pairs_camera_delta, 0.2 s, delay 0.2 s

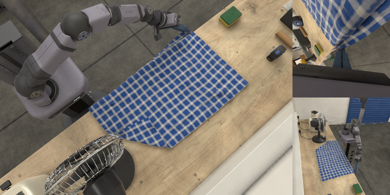R 193 -340 1051, 73 3 68, -67 -11 73, 2. Camera 926, 0 -26 -97

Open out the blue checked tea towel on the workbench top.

position x=+0 y=+0 z=+0 rotation rx=+0.0 ry=+0.0 rz=+0.0 grip=-1
